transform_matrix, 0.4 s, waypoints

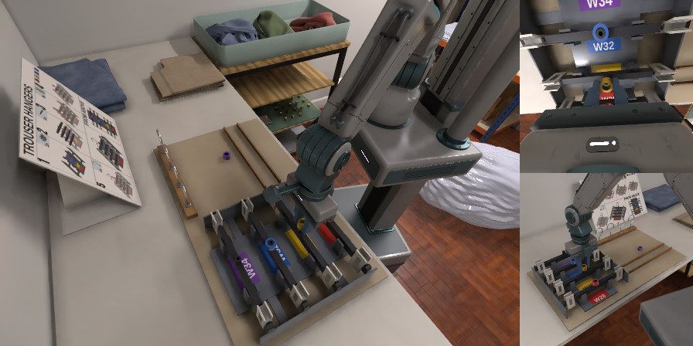R 424 329 112, 0 1 -100, 29 -96 -1, 23. Base. Camera 602 630 647, -16 -64 -75, -98 20 4
matrix: 0.958 0.288 -0.003 0.424 0.288 -0.958 0.007 0.329 -0.001 -0.007 -1.000 0.112; gripper: 0.023
base: 0.000 0.000 0.000

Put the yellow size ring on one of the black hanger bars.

matrix: 0.955 0.296 0.001 0.424 0.296 -0.955 -0.001 0.330 0.001 0.002 -1.000 0.106; gripper: 0.000
